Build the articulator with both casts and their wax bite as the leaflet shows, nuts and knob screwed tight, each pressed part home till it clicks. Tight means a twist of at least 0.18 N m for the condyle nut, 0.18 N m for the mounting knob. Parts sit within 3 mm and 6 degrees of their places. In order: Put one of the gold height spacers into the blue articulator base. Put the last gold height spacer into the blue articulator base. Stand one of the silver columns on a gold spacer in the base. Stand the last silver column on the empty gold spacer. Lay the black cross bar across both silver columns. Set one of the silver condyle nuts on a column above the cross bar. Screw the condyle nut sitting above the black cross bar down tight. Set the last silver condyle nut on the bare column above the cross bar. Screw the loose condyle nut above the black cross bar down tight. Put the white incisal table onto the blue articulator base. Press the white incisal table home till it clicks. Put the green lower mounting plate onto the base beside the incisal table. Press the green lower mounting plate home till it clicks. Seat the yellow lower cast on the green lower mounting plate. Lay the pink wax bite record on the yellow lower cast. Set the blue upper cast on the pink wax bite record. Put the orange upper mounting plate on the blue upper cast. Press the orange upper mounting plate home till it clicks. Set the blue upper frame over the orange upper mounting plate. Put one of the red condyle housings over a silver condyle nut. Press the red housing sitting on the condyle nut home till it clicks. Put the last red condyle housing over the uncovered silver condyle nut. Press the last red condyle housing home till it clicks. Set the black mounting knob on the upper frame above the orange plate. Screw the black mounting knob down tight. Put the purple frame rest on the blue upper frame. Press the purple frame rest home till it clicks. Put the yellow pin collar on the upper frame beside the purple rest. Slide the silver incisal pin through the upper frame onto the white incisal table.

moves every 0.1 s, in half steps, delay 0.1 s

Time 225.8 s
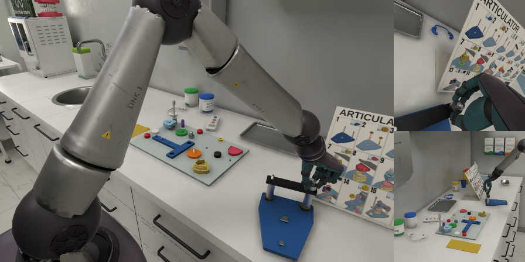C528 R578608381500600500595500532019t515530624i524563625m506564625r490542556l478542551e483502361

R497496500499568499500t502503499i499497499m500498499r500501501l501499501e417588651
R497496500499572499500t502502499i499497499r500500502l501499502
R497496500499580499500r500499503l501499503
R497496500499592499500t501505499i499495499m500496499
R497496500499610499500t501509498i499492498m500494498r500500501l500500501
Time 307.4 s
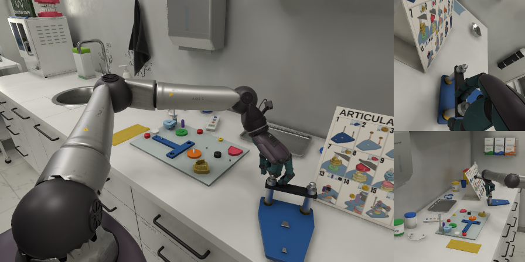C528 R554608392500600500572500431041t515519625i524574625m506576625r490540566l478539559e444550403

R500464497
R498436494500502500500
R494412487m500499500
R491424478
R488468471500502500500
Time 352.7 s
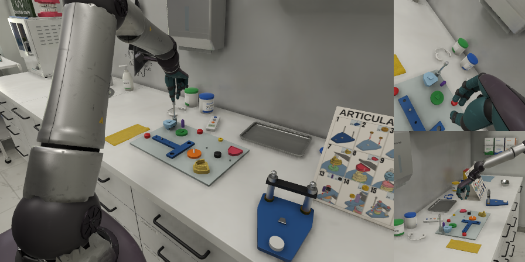C528 R476579477501600500522500598015t515532625i524562625m506563626r490540566l478539560e456498368

R500498497
hold
R501500499t500495500i500505501m500504500
R505514514t500484500i500517501m500516500
R509532532t500476500i500525501m500524500
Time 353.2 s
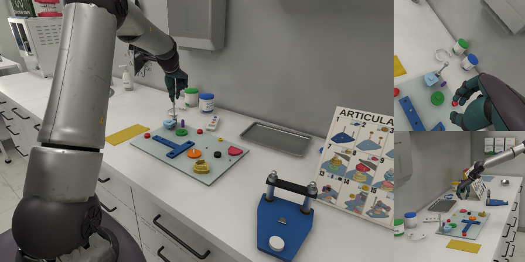C528 R475580478500600500521500598026t515526625i524568626m506568626r490540566l478539560e457498368

R514558552i500520500
R516580563503500500500i500510499
R517596565
R516606560
R515612553503500500500t500499500
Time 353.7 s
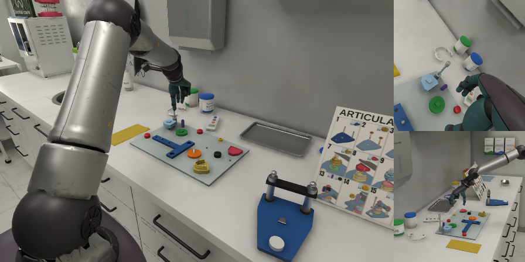C528 R478595489500600500521500598065t515507625i524587625m506587626r490540566l478539560e460509381

R511616546
R508614536503500500500
R507608526
R505578514
R502546506
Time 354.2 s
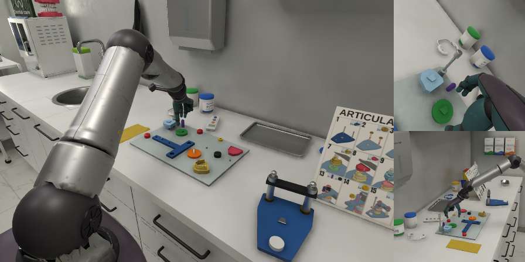C528 R480616497500600501521499598066t515506625i524587625m506587626r490540566l478539560e462524391

hold
hold
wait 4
R502496496
hold
hold
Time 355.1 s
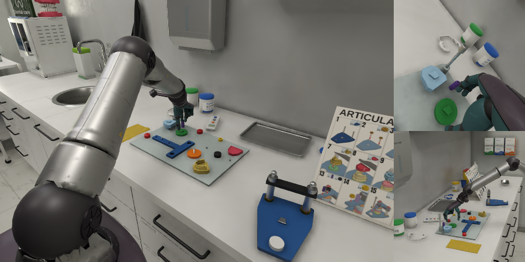C528 R480618497500600501521499598066t515506625i524587625m506587626r490540566l478539560e462525392

hold
hold
R499528499
R497556500
R496566498
R499554499501500499500
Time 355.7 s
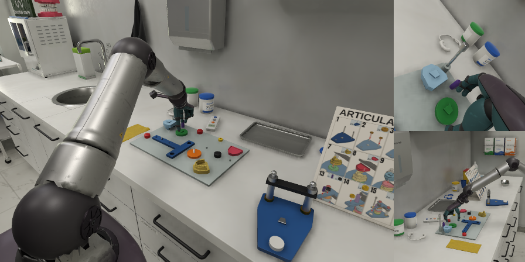C528 R480623497500600501521499598066t515506625i524587625m506587626r490540566l478539560e462528394

R500530497
Rt500505500i500495500m500495500
R500506497t500510500
Ri500495500m500495500
Rt500503500i500495500m500495500
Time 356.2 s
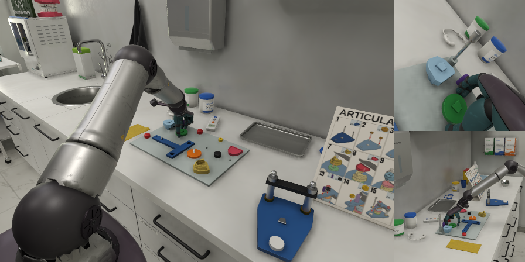C528 R480629498500600502521498598056t515512625i524583625m506583626r490540566l478539560e462531395

Rt500498500i500495500m500495500
Rt500503499i500499500m500498499r500500499l501500499
R500494497t501508499i500499500m500499499r500500497l501500497
R500462494
R502422496t501509500i500497500m500497500r500500497l501500497
R505378490t500507500i499495500m500495500r500500497l501500498
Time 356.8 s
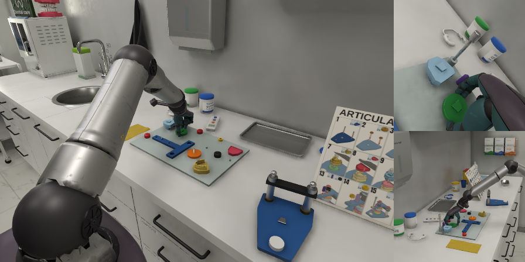C528 R480625497500600502521498598053t515514624i524582625m506582625r490540563l479539557e462528394

R511348479l500500498
R524338458r500500497l500500498
R538342434500496500500l500501498
R552358408499482501500
R565376389499464501500t500508499r500501498l500501499
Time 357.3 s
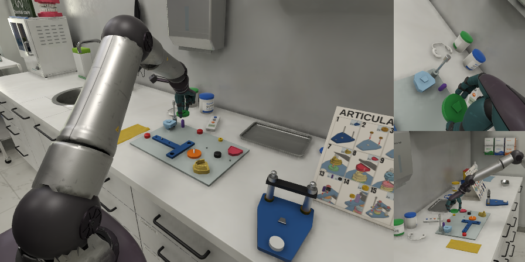C528 R485596489501600502519498598052t515513625i523580626m506580626r490540559l479540554e465511381

R574396373499448501500
R582412363500438500500
R585428355500434500500
R587440351500432500500r499501499l500501499
R589454347501432501500
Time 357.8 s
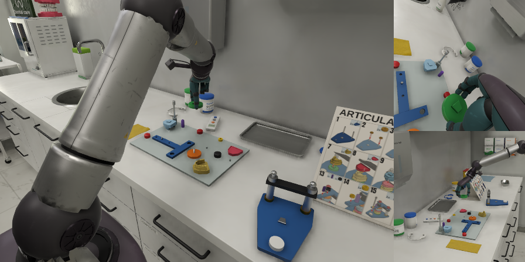C528 R500580464500600501482499598052t515513624i523580626m506580626r490541558l478541553e485500356

R590466345500432503500
R593476343500432503500
R593486343500432503500
R595496341501432501500
R595504341500434503500
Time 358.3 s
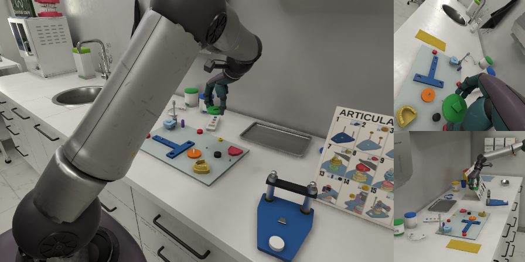C528 R518576435500600501441499581052t515513624i523580626m506580626r490542557l478541552e498501338

R595514341500434503500
R593522343500434503500
R592534344499432501500
R590544345499432501500
R589556350499432501500
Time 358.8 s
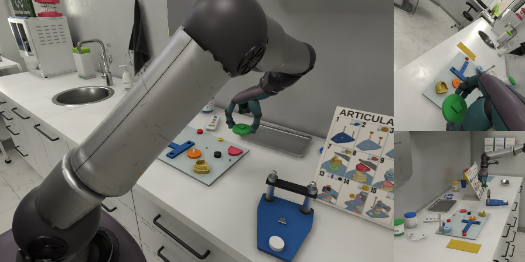C528 R534579408499600501415499552052t515513624i523580626m506580626r490542557l478541552e507506329

R587568354499434501500
R582584361499434501500
R577600370499436501500
R570620382499450501500
R560634399499468501500
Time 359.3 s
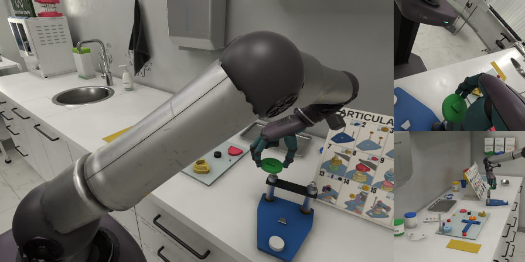C528 R552596379499600500400499508052t515513624i523580626m506580626r490542557l478541552e519519323

R543644425
R526638448
R512602471
R505558485
R500522494
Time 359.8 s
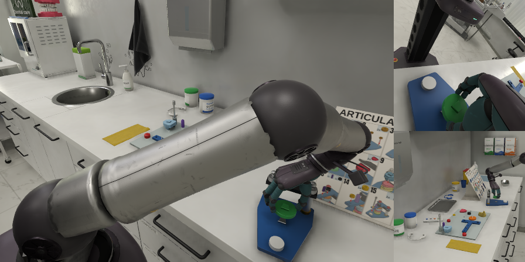C528 R558619369498600499400498501052t515513624i523580626m506580626r490542557l478541552e526531321

hold
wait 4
R497498500
R496498501
hold
hold
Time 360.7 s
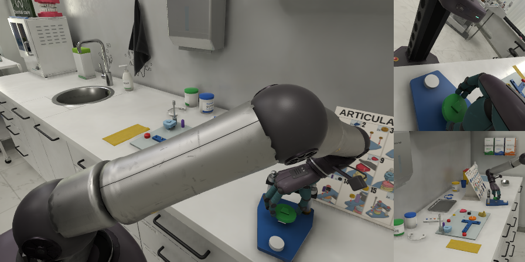C528 R558620369498600499400498501052t515513624i523580626m506580626r490542557l478541552e526531322

hold
hold
R499516501500498500500
R499534501
R499544501
R500538500500498500500
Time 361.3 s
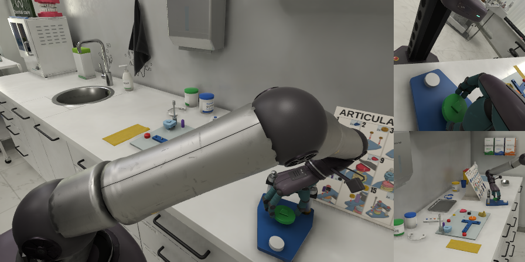C528 R558624369498600499400498500052t515513624i523580626m506580626r490542557l478541552e527533322

R499524499
R499512499
hold
hold
hold
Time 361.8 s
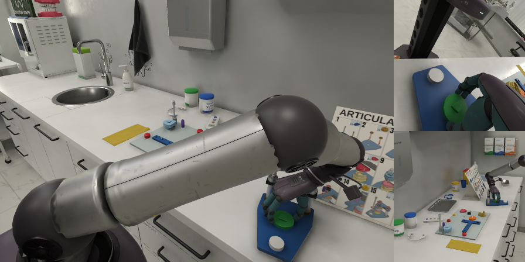C528 R558627369498600499400498500052t515513624i523580626m506580626r490542557l478541552e528535323

hold
Rt500504500i500498500m500498500
Rt500501500i500499500m500499500
Rt500498500i500502500m500502500
Rt500496500i500504500m500504500
Rt500493500i500508500m500508500r500500502l500500502
Ri500506500r501498503l500499504
Rr500499506
Rl501498503
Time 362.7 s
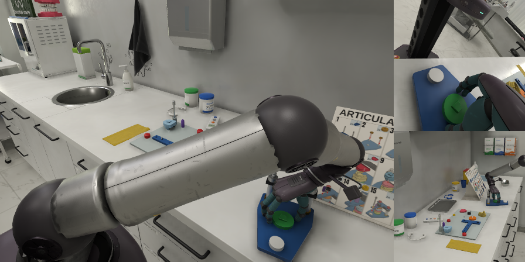C528 R558627369498600499400498500066t515506624i524588626m506588626r490541559l478541554e528535323

R497492500m500500499r500500504l501499503
R497480500l501499503
R499474499501500499500t500512500i500490500m500488500r500500502
R499476499502500496500m500488500
Rt500511500i500490500m500488500r500500501
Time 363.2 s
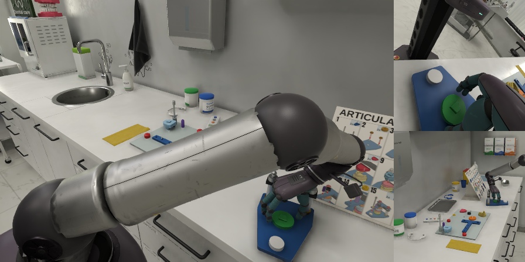C528 R558625369498600500400498500058t515510625i524583626m506583626r490540565l479539559e527534322

Rt500509500
R499496499501500499500t500502500i500494500m500495500
Rt500503500i500494500m500496500
Rt500504500i500494500m500495500
hold
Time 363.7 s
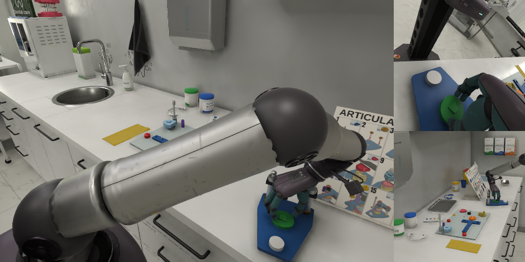C528 R558623369500600500400500500037t515520625i524572626m506572625r490540566l479539559e526532322

Rt500501500m500499500
Rt501511497i500493498m500494498r500500499l500500499
R497504500t500502500i500499500m501500500r500500501l500500501
R497512500i500501500m500501500
R497520500r500500501l500500501
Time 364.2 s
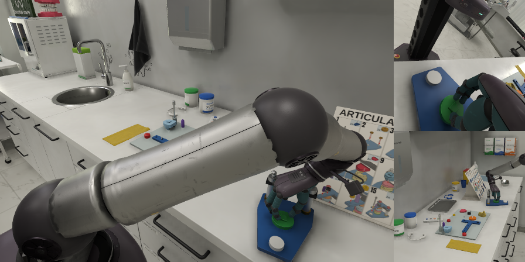C528 R558624369500600501400500500027t515526624i524568625m507568625r490540566l479539560e527533322

R499526499
R499526499t500499500
R499532499
R500534500
hold
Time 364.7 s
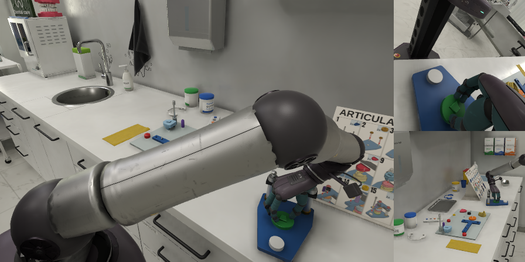C528 R558625369500600500400500500029t515525624i524569625m506570625r490540567l478539560e527534322

Rt500501500
Rt501510498i499495499m500495499r500500498l501500498
R499534499t502520495i499490498m500491497r500500497l501500497
Rt503529490i498485496m500487495r500500497
Rt503527491i498485497m500491497r500500497l501500497
R501514499t502516494i499489498m500497499l500500499
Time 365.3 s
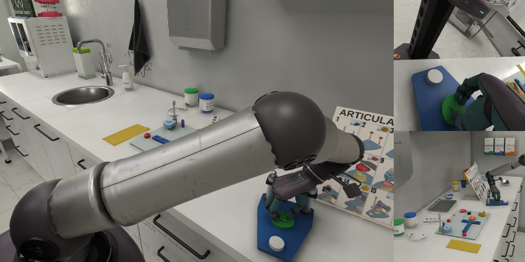C528 R557626369499600500400499500015t516535622i524568624m506561622r490540564l479539557e527534323

R501484499t501504499i499494500m500505502r500500501l500500501
R494444508502504496500t500491503i500500501m500511504l500500503
R478400520500510497500t499485504i501507502m500511504r500500502
R456376541500526497500t499477503i501515501m500515502r500500502
R432386565501546499500t499479501i500516501m500516501l500500501
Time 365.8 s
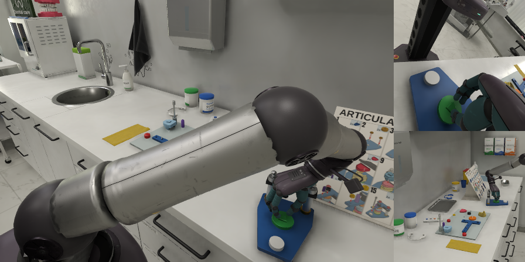C528 R557617371500600500400500503027t515527624i524569625m506569625r490540564l479539559e524527321

R415412588500562500500i500512500
R403436602501574501500t500493500m500507500
R394454610501578501500
R391468612501580501500
R390480614501580501500
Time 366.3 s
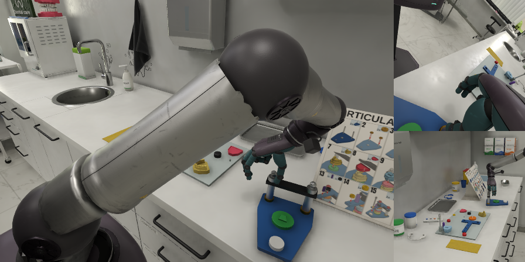C528 R540602388500600500410500544059t515510625i524584625m506584625r490540566l479539560e513511320

R388490615501582501500
R388500615501582499500
R390510614501582499500
R390522614501580499500
R393534611503580500500
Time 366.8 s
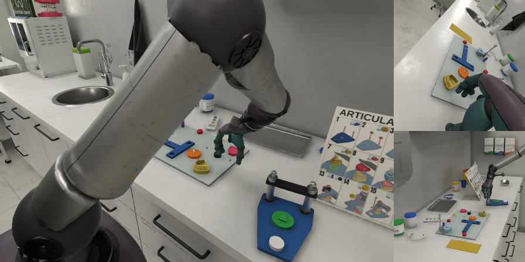C528 R519601411501600499445501584059t515510625i524584625m506584625r490540566l479539560e501500326

R402548600503570500500
R418564583501554499500
R443564559501534499500
R465546533501518499500
hold
